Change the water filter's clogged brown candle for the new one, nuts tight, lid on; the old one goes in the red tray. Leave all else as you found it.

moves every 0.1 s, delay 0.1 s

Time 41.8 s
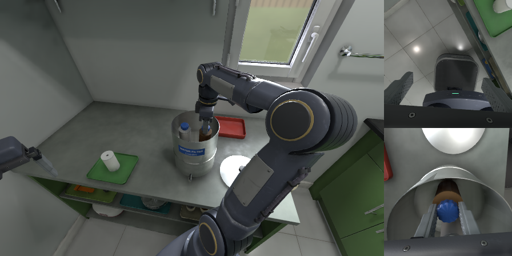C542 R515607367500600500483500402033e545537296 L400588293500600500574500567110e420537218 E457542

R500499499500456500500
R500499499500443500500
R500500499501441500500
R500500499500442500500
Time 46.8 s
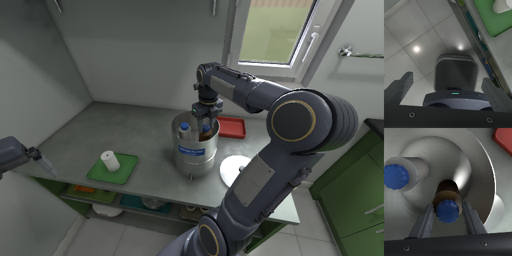C542 R514606367500600500591500541044e545537296 L400588293500600500574500568110e420537218 E457542

R500499499500558501500
R500499499500558501500
R500499499500558500500
R500499499500558500500
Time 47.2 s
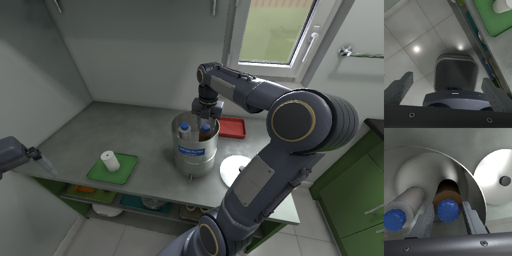C542 R514606367500600500592500460044e545537296 L400588293500600500574500568110e420537218 E457542

R500499499500558500500
R501499499500559500500
R500499499500559500500
R500499499500554500500
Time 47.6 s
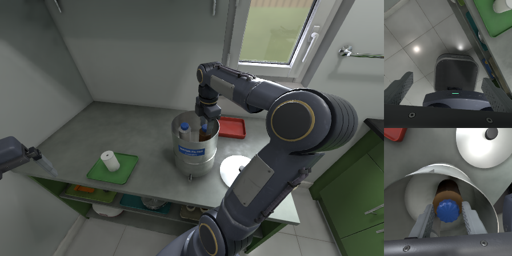C542 R515606367500600500523500403044e545537296 L400588293500600500574500568110e420537218 E457542

R500499499500536500500
hold
R501499499501502500500
R501499499501500500478
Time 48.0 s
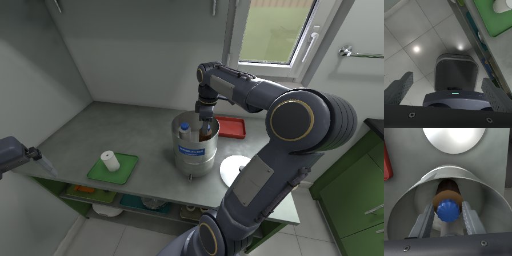C542 R514606367500600500481500402044e545537296 L400588293500600500574500568110e420537218 E457542

hold
hold
hold
hold
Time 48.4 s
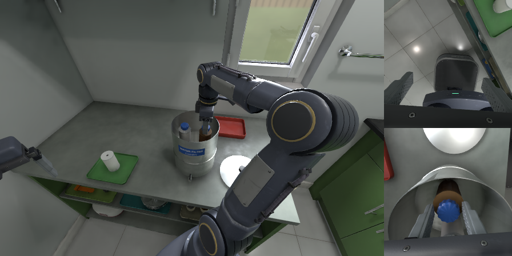C542 R515606367500600500481500402039e545537296 L400588293500600500574500568110e420537218 E457542

R500500499500500500500
R500500499500496500500
R500500499500477500500
R500500499500456500500
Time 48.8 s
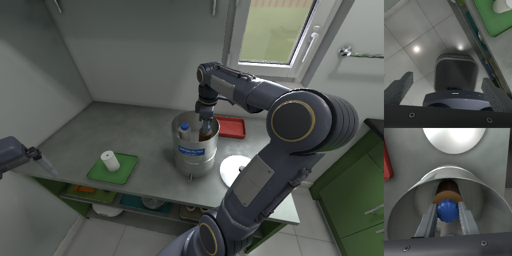C542 R514606367500600500483500402033e545537296 L400588293500600500574500568110e420537218 E457542

R500500499500445500500
R500500499500441500500
R500500499500442500500
R500500499500441500500
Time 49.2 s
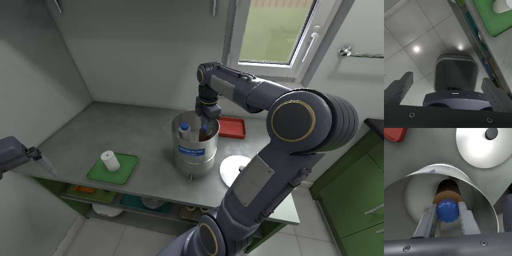C542 R514606367500600500551500414033e545537296 L400588293500600500574500568110e420537218 E457542

R500500499500441500500
R500500499500442500500
R500500499500441500500
R501500498500441500500
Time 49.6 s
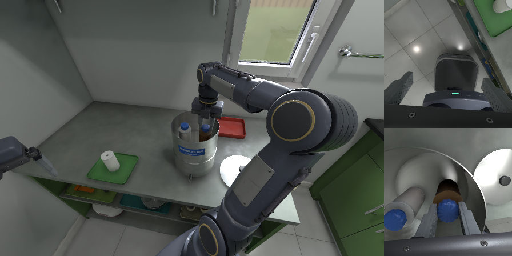C542 R514606367500600500598500480033e545537296 L400588293500600500574500568110e420537218 E457542

R501500498500443500500
R501501499500442500500
R501501499500441500500
R501501499500442500500
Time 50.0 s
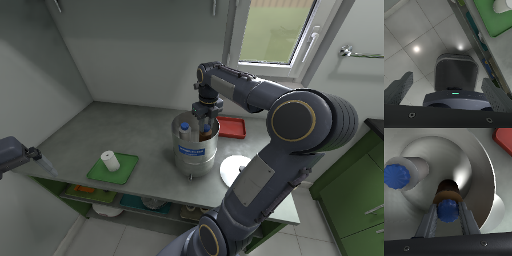C542 R514606367500600500580500560033e545537296 L400588293500600500574500568110e420537218 E457542

R501501499500442500500
R501501499500443500500
R501501499500441500500
R501501499500441500500
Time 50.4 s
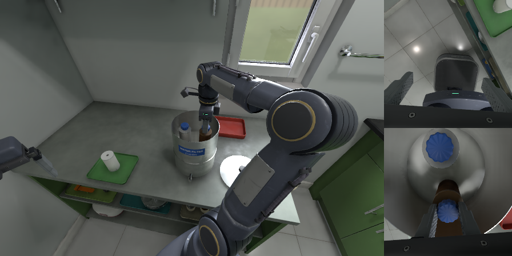C542 R514606367500600500510500599033e545537296 L400588293500600500574500567110e420537218 E457542

R501501499500442500500
R501501499500442500500
R501501499500441500500
R501501499500442500500
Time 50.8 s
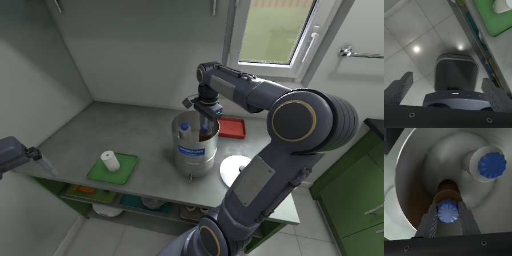C542 R514606367500600500425500566033e546537296 L400588293500600500574500568110e420537218 E457542

R501502499500442500500
R501501499500446500500
R501498499500464500500
R501496499500485500500
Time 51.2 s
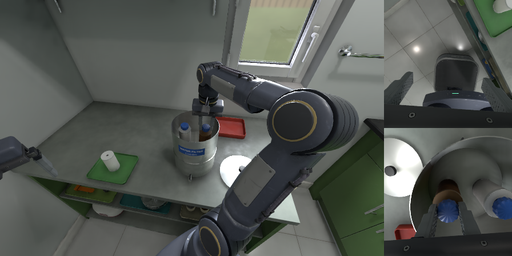C542 R514606367500600500400500502033e546537296 L400588293500600500574500568110e420537218 E457542

R500495499
hold
hold
hold
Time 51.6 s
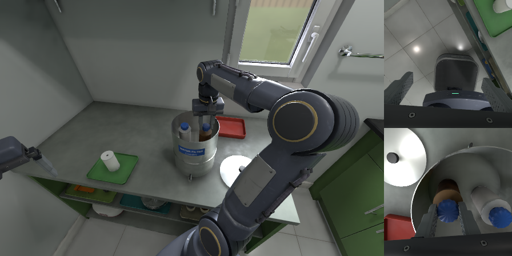C542 R514605367500600500401500488033e546537296 L400588293500600500574500568110e420537218 E457542

R501492499
R500484499500501500500
R494478498500502500500
R486478497500504500500
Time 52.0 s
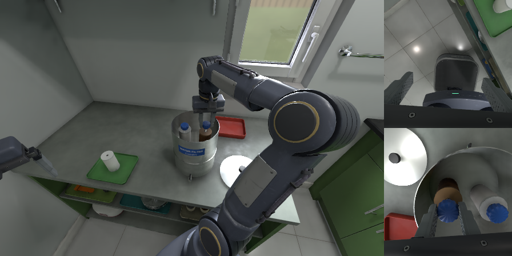C542 R514600367500600500401500490033e546537296 L400588293500600500574500568110e420537218 E457542

R472482494500507500500
R459489492500510500500
R449494491500512500500
R446497490500513500500
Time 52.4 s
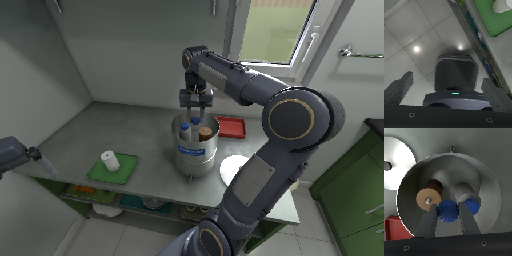C542 R498594365500600500400500503033e542538300 L400588293500600500574500568110e420537218 E457542

R443500489500513500500
R442504489500513501500
R443510490500513501500
R446517490500513501500e473505522
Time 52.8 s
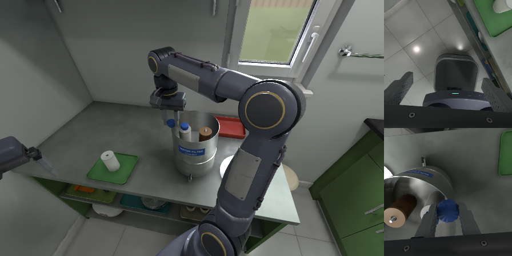C542 R477596361500600500402500519033e536538306 L400588293500600500574500567110e420537218 E457542

R451526491500514500500
R458535492500514500500
R465544493501513501500
R473550495501513501500
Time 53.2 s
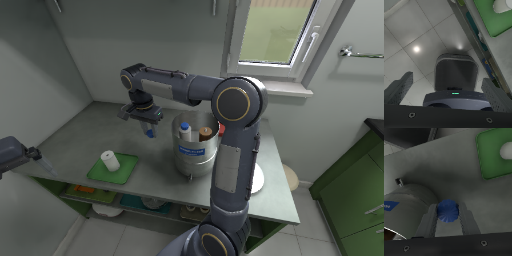C542 R457608358501600500407501538033e524540315 L400588293500600500574500567110e420537218 E457542

R480553496500513501500
R485555497500513500500
R490556497500514500500
R493555498500513500500
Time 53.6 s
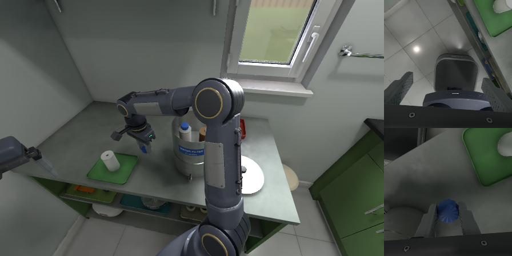C542 R449633357500600500418501557033e512544322 L400588293500600500574500567110e420537218 E457542

R496553498500512501500
R498547499501511501500
R499537499501509500500
R500528499500506500500
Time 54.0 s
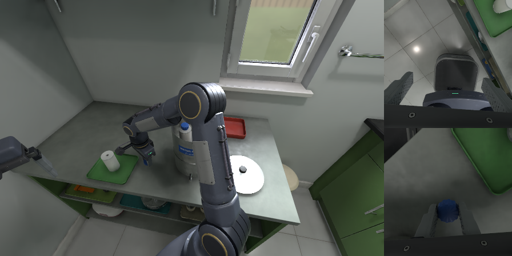C542 R448652356500600500427500569033e506548326 L400588293500600500574500567110e420537218 E457542

R500519499500504500500
R501515500
R501510500
R501507499
